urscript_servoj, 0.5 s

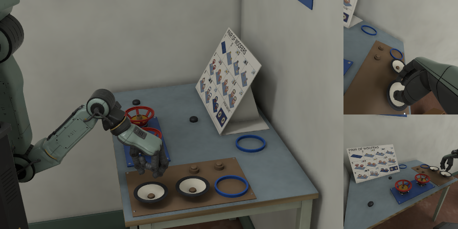R joints 72 -6 140 -3 -98 4, 211 -365 90, 1 2 -100, 22 -98 -1, 26, tips 20 33 149, 31 79 150, 8 79 150, -13 48 80. Torso joints 590. Base. Camera -947 -1022 999, 79 39 -48, 42 -91 -5
servoj([1.2506, -0.1057, 2.4449, -0.0509, -1.7092, 0.0773])
rq_move(197)
set_thumb([0.020, 0.033, 0.149])
set_index([0.031, 0.079, 0.150])
set_middle([0.008, 0.079, 0.150])
set_ring([-0.013, 0.048, 0.080])
set_torso([0.590])
set_base([0.000, 0.000, 0.0000])

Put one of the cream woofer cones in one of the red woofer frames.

servoj([1.3044, -0.1344, 2.3740, -0.0877, -1.6134, 0.1128])
rq_move(196)
set_index([0.031, 0.078, 0.150])
set_middle([0.008, 0.080, 0.150])
set_ring([-0.013, 0.048, 0.079])
